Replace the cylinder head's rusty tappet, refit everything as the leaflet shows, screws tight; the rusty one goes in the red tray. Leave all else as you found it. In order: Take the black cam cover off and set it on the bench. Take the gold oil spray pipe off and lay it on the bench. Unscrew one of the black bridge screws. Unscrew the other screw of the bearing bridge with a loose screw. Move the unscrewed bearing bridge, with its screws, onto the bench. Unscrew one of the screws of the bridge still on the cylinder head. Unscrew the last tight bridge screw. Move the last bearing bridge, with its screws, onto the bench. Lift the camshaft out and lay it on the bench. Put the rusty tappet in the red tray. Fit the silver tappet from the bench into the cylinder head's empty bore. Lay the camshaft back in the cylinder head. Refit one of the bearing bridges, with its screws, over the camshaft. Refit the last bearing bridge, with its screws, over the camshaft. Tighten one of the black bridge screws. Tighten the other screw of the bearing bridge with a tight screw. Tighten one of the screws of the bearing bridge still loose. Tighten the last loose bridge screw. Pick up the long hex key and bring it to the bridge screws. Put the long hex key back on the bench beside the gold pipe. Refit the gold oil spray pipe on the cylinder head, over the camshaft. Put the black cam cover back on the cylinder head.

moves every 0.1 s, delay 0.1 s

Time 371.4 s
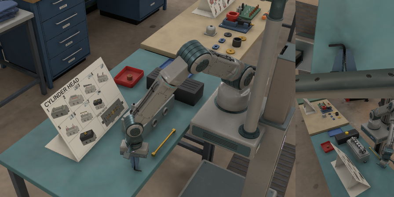C538 R488784501500600500402500521005e546659516

hold
R502491501500496501500
R504483503500490501500
R509479508500480500500
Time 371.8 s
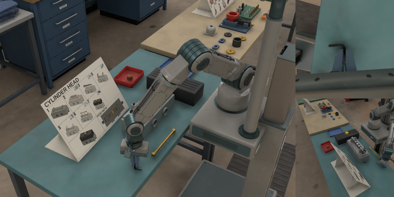C538 R488781501500600500401500517005e547657517

R514481514501469500500
R521480521500459500500
R526479527500453500500
R530478532500450500500
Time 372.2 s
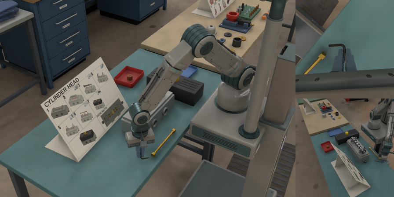C538 R495773508500600500406499466005e551648526

R532479535501448500500
R533479539501447500500
R534478542500447499500
R533478545500449499500
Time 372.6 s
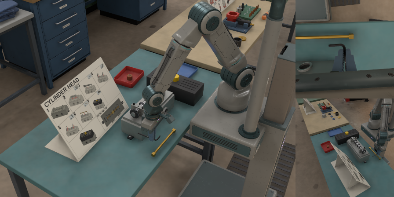C538 R508763524499600500458500409005e558634543

R531479547501453500500
R528480545501459500500
R524482543501465499500
R521483545501469499500
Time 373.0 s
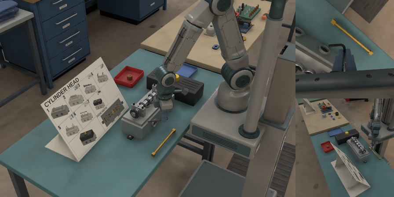C538 R521754544499600500524500403005e571625561

R519483547500471500500
R517483550500473500500
R515484552500475500500
R513486554501479500500
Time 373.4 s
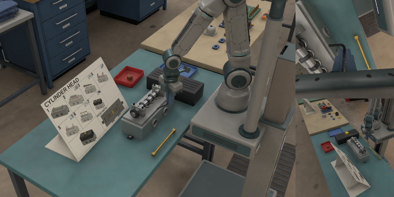C538 R528746564500600500563500422005e586620569

R511488555501483500500
R509491552501487499500
R506495548501490499500
R505501542500493500500
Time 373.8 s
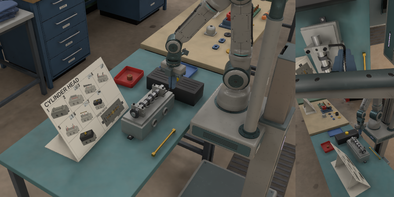C538 R533742587500600500579500439005e594619571

R504506535500496500500
R503512526501498500500
R502517517
R502522509500499500500
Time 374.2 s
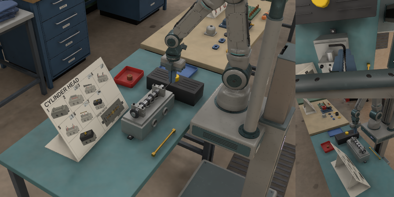C538 R534745600500600500583500444005e590619575

R502525503
R502523501
R501518500
R501510500
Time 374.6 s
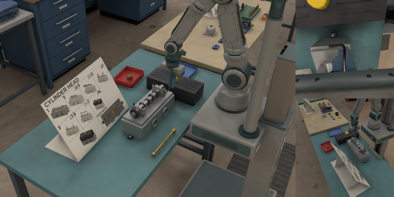C538 R534755601501600500583499444005e581622580

hold
R502500500500500501500
hold
hold
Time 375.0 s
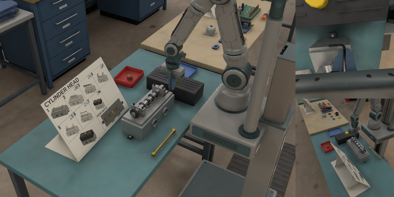C538 R534756601500600500583500444005e578622581

R502501501
R502503501
R503505500
R503506500
R502506500
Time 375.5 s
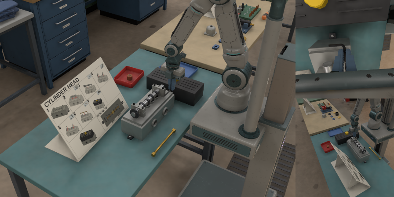C538 R534757601500600500583500444005e578623582

R502506500
R502506500
R502506501
R501506501
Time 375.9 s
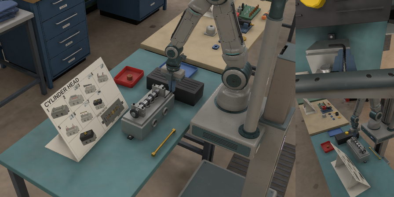C538 R534760601500600500583500445005e575624583

R501506500
R502501500
R501501500
hold
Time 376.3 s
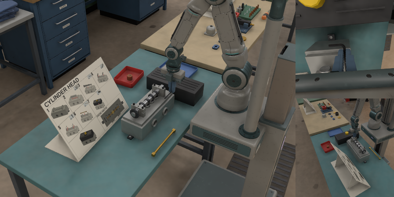C538 R534761601500600500583500444005e574624583

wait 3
R501500501
R501499501500500500510
R501499500500500500507
hold
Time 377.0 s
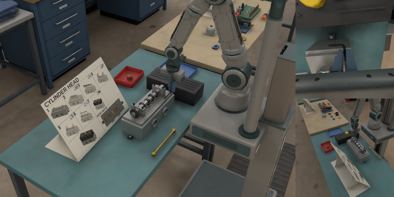C538 R534760601500600500583500445015e575624583

hold
R502500501
hold
hold
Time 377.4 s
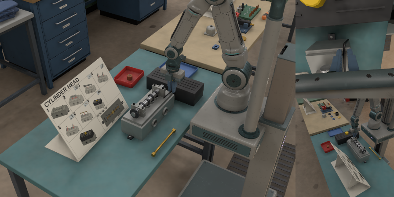C538 R534760601500600500583500445012e575624583

R504501504
R506501507
R506502507
R504503505
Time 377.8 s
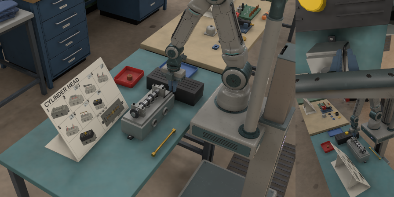C538 R535760603500600500583500445012e575624584

R502505502
R502507501
hold
hold
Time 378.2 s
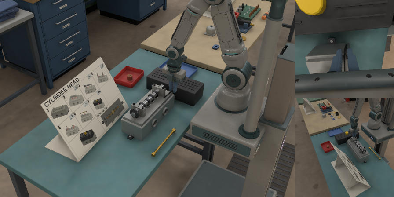C538 R536762604500600500583500444012e574625585

hold
R501501500500500500488
hold
hold
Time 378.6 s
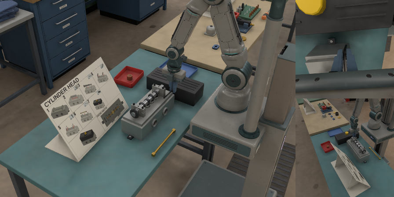C538 R536762604500600500583500445005e573625585

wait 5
R502501501
hold
hold
hold
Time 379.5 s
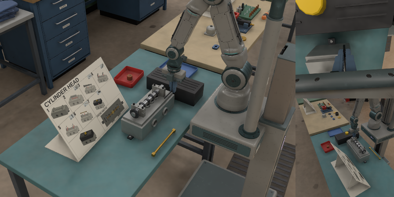C538 R536762604500600500583500444004e573625585

R504494501
R506487501
R510480500
R512475498
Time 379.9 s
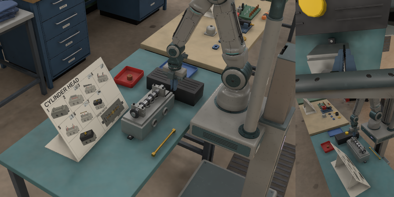C538 R537758604500600500583500445004e577623584

R508472494
R502472490
R492474487
R484476485
